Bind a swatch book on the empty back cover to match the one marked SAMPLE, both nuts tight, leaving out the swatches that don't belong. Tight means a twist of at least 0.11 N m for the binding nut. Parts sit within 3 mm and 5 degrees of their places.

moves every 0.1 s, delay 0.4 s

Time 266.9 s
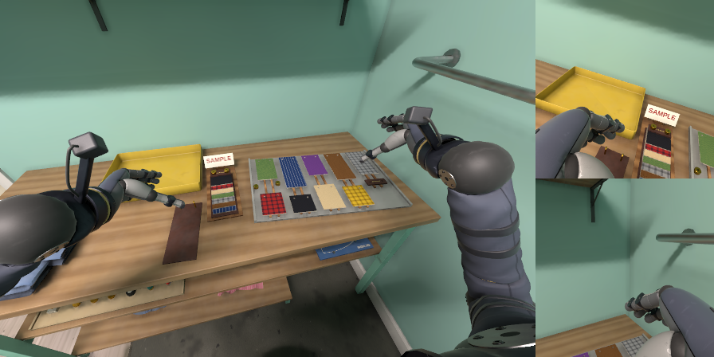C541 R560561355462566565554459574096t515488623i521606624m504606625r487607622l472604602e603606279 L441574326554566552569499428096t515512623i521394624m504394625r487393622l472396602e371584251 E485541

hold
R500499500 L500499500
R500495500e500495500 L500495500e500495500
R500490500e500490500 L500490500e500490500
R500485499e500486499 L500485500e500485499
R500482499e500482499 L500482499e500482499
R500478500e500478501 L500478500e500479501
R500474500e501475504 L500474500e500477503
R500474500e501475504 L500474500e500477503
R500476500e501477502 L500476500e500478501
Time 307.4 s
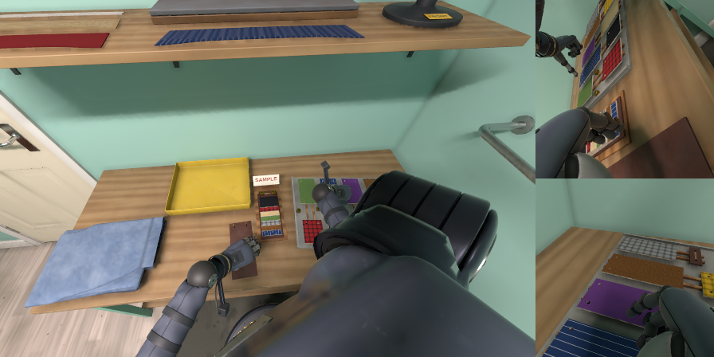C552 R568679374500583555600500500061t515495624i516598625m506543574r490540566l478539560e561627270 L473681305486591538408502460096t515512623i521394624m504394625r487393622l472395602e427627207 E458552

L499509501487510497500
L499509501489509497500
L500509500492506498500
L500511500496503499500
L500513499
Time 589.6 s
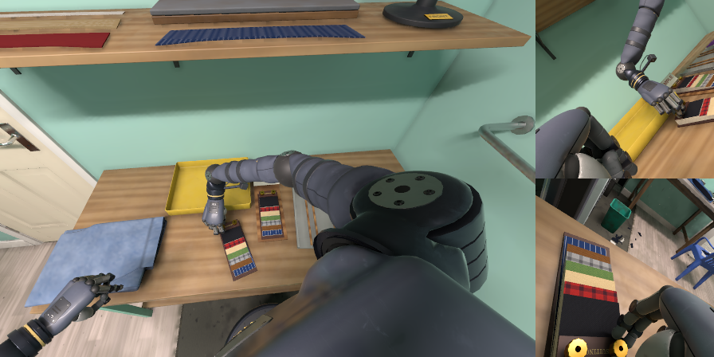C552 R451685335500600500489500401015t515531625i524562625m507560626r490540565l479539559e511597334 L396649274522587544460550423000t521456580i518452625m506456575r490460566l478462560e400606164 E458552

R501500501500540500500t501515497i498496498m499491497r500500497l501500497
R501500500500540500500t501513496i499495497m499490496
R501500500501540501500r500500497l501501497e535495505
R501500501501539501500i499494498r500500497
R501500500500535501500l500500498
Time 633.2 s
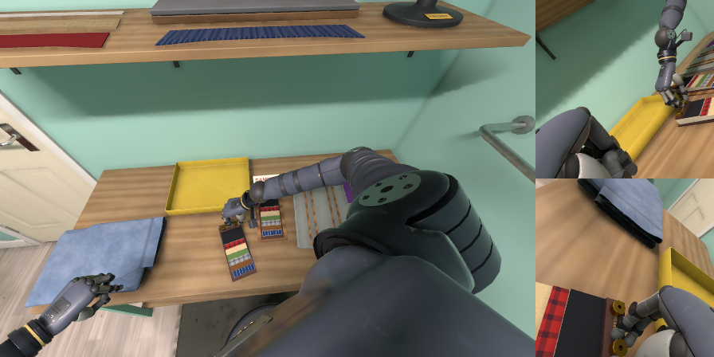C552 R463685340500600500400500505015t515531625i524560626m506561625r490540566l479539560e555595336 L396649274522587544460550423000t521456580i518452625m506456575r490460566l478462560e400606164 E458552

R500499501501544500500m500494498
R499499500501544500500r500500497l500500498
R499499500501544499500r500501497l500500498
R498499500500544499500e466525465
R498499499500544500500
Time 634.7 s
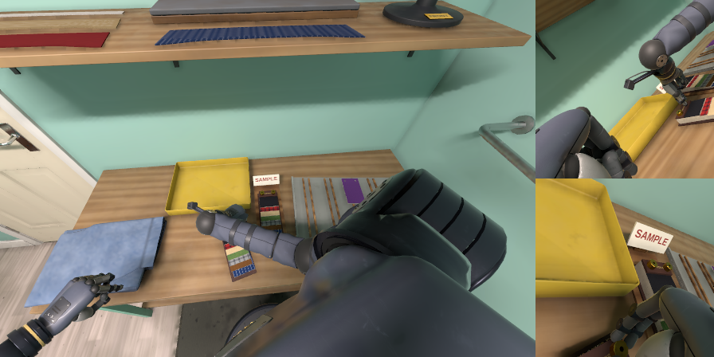C552 R463685339500600500558500581012t514532624i524558626m506560625r490542556l478541551e524629288 L396649274522587544460550423000t521456580i518452625m506456575r490460566l478462560e400606164 E458552

hold
Rm500496498
R500499499t501504499i500497499m500498499
Rt500501500i499500500m500499500
R500499499500494500500t500499500i500501500m500502500
R500498499500484500500t500497500i500503500m500503500
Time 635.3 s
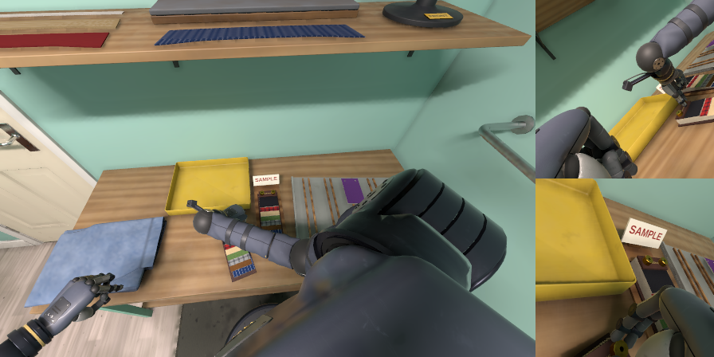C552 R463685339500600500561500579012t514532624i524558626m506560625r490543556l478541551e521629288 L396649274522587544460550423000t521456580i518452625m506456575r490460566l478462560e400606164 E458552

R501498500500471500500t500496500i500503500m500504500e532500512
R501498500500459500500t500492500i500510499m500507500r500499502l500499502
R502498500500452500500t501494500i500510499m500507500r501496503l501497503
R502498500500450500500i500507500r500499505l501498505e552486529
R501499500500449501500i500502500r500499503
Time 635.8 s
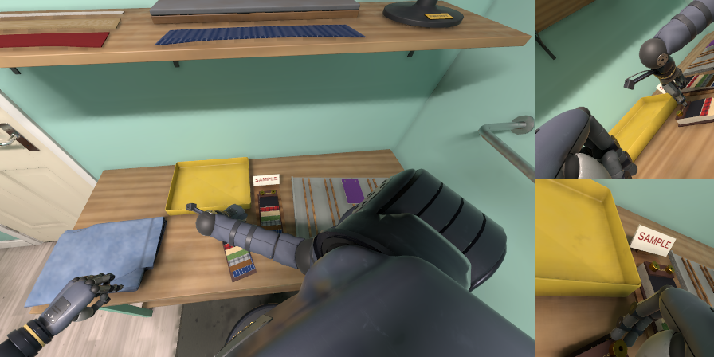C552 R463684339500600500548500588018t514530624i524562626m506563626r490543556l478541551e525629288 L396649274522587544460550423000t521456580i518452625m506456575r490460566l478462560e400606164 E458552

R500500501499449501500r500501505
R500501501499449500500l500500502
R500500501499449501500e525464548
R501501501499451501500t500505500i500495500m500494500r500499503l500500503
R501501502499455501500
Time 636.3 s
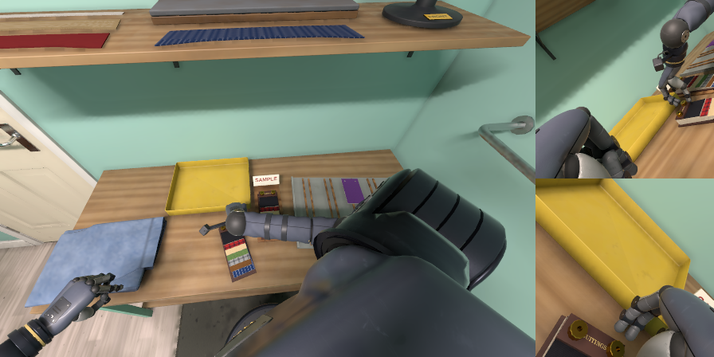C552 R463684339500600500462500593033t515523624i524571626m506571626r490541561l479539556e549624301 L396649274522587544460550423000t521456580i518452625m506456575r490460566l478462560e400606164 E458552

R500501502499459501500t500505500i500495500m500494500
R500501502499466501500t500504500i500495500m500494500
R501500503500474501500t500504500i500495500m500494500e484469531
R501500503500486501500t500504500i500495500m500494500
R501500502500498500500t500504500i500494500m500500499
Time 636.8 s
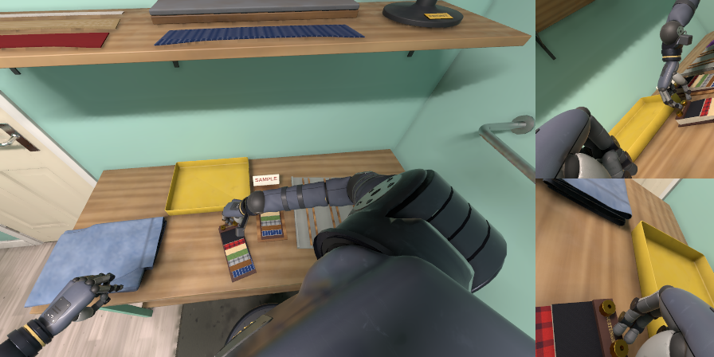C552 R463685339501600500404501530024t515527624i524566625m506565626r490540566l478539559e560606324 L396649274522587544460550423000t521456580i518452625m506456575r490460566l478462560e400606164 E458552

R501500500499510500500t499500500i499499500m500499499
R500500499499520500500t500504499i499497499m500495498r500500499l501500499
R500500499500531500500t501509497i499495498m500492498r500500497l501500497
R500500500500538499500t502512496i499493498m500491497
R500499500501542500500t502512496i499495498r500500497l501500497
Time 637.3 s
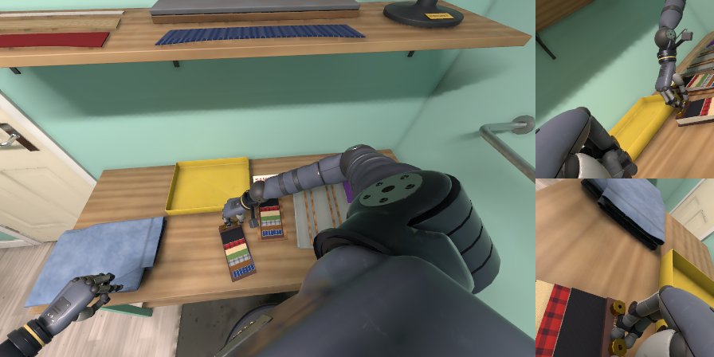C552 R463685339500600500400500502015t515531625i525561626m506561626r490540566l478539560e555594337 L396649274522587544460550423000t521456580i518452625m506456575r490460566l478462560e400606164 E458552

R500499500501544500500r500500497l501500498
R500499500501545500500r500500497l500500498
R499499500501545500500r500500497l500500498e477530460
R498499500501544500500
R498499500500544500500r500501497l500501498
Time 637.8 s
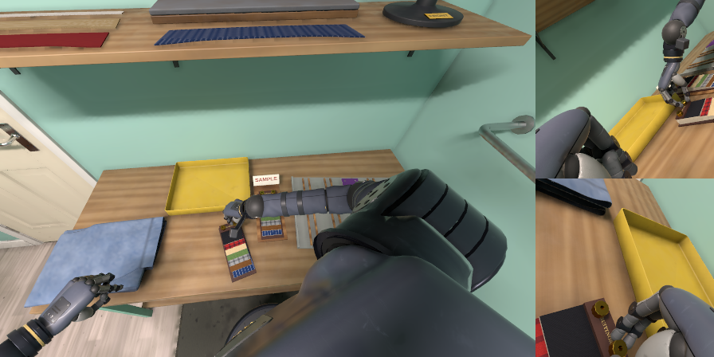C552 R463685339500600499420500559012t515532624i524560625m507559626r490540563l479539556e560610320 L396649274522587544460550423000t521456580i518452625m506456575r490460566l478462560e400606164 E458552

R498499500500544499500
R498499500500544499500e455513475
R498499500501544499500r499501498l500501499
R498499500501542499500
R498499499500535500500
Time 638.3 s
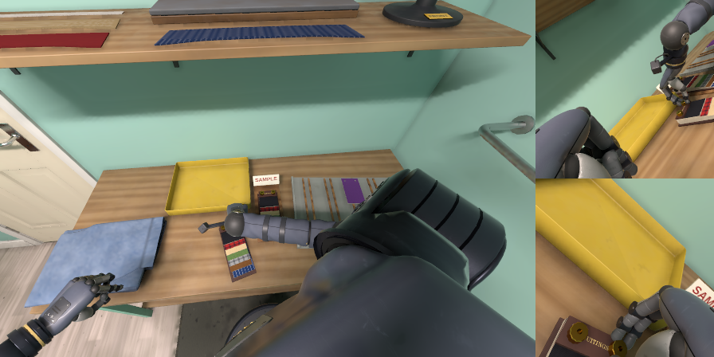C552 R463685339499600499488501599012t515532624i524559625m507559626r491540558l479540553e548625299 L396649274522587544460549423000t521456580i518452625m506456575r490460566l478462560e400606164 E458552

R498499500500526500500r500502499l500501499
R499499500500514500500
hold
hold
hold
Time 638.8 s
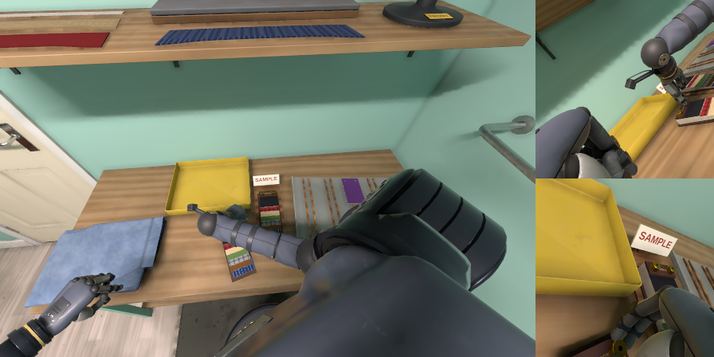C552 R463685339499600500556500583012t515532624i524560625m507559626r490541556l478541552e526629288 L396649274522587544460550423000t521456580i518452625m506456575r490460566l478462560e400606164 E458552

hold
R499499500t500506498i500498499m499496498
R499498500500498500500t500499500i500499500m500499500
R499498500500489500500t500499500i500502500m500502500
R500498500500478500500t500498500i500503500m500503500e525501509
R501498500500465500500t500497500i500504500m500504500e540498520
R501498500500455500500t500492500i500508500m500510500r500499502l500499501
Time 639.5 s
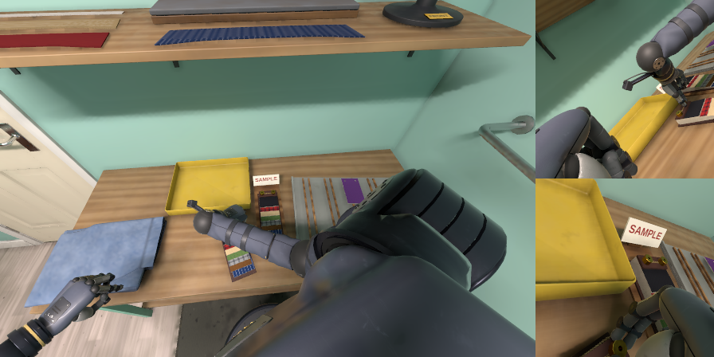C552 R463685339500600500562500579013t515532624i524560625m507559626r490543556l478542551e521629287 L396649274522587544460550423000t521456580i518452625m506456575r490460566l478462560e400606164 E458552

R502499500500450500500t500494500r500497503l501497503e553488529
R501499499499449500500i500505500m500506499r500498506l500499504
R501499499499449500500r500499504l500499503
R501500500499449501500l500501504e539471541
R501501501499449501500r500500502l501499504
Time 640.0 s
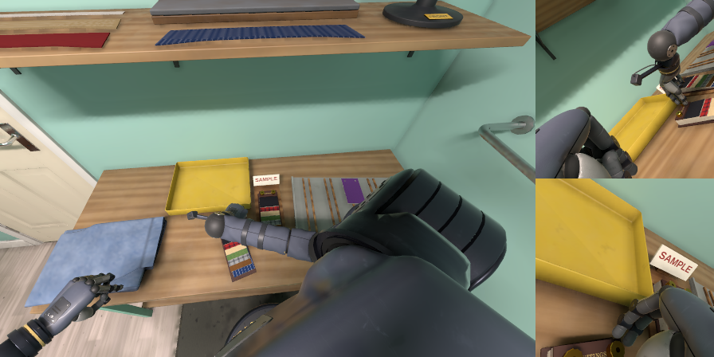C552 R462684340500600500518499598023t515527624i524565625m507565626r490543556l478542551e536628294 L396649274522587544460550423000t521456580i518452625m506456575r490460566l478462560e400606164 E458552

R500501501499449501500t500504500i500496500m500496500r500500505l501499504
R500502501499452501500
R500501501499456501500t500504500i500496500m500495500
R500500502499462501500t500504500i500496500m500495500e488460543
R500500503499469501500i500496500m500495500
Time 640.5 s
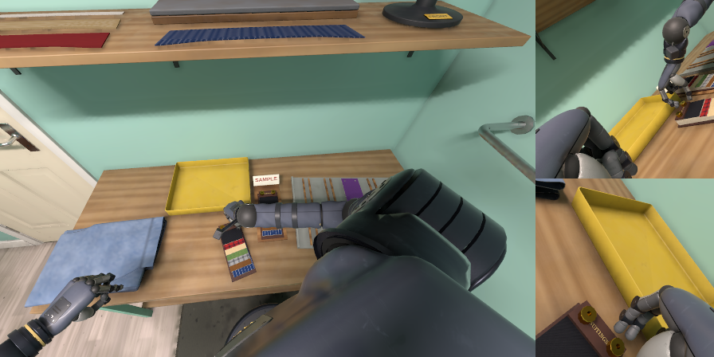C552 R463684339501600500431501573032t515523624i524570625m507571625r490540562l478540557e558615314 L396649274522587544460550423000t521456580i518452625m506456575r490460566l478462560e400606164 E458552

R501500504500481501500t500503500i500496500m500495500
Rt500503500i499495500m500501500
R501500500499504500500t500503500i499500500
R501500499499515500500t500504500
R500500498500526500500t500504500
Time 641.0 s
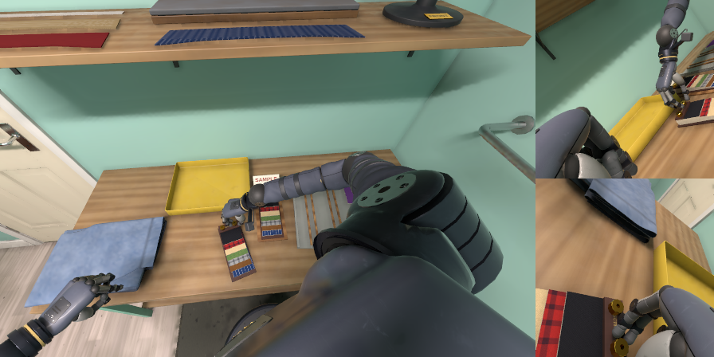C552 R463685339501600500400501506020t515529624i524563625m507564625r490540566l479539560e555596335 L396649274522587544460550423000t521456580i518452625m506456575r490460566l478462560e400606164 E458552

R499500499500535500500t500504500
R499500500500540500500t500500499i500499500m500499500
R499499501501543500500t501505498i500496499m499496499r500500499l500500499
R499499501501544500500t501509497i499494498m499494498r500500497l500500497e490534458
R499500501501544500500t501512497i499493498m499494498l501500497
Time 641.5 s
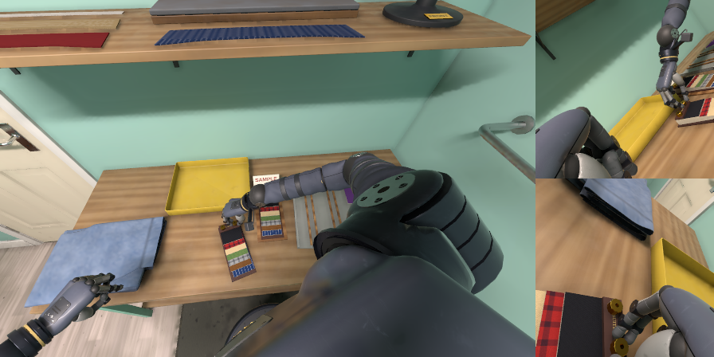C552 R463685339500600499402500519016t515533624i523563626m507565625r490540566l479539560e558600331 L396649274522587544460550423000t521456580i518452625m506456575r490460566l478462560e400606164 E458552

R499500501501544499500m500496498r500500497
R499499500501544499500r500500497l501501497e467525466
R499500500501544499500
R498500500500544499500r500500497l500500498
R498499499500544500500r500500497l500500498
